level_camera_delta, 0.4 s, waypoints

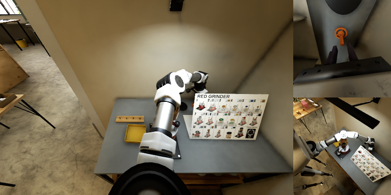R 409 574 596, 27 95 12, -39 -1 92, 31. Base. Head 4 44. Camera 665, 0 69 72, 100 0 0

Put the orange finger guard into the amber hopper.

R501526500500501500500 B500500500 E496501
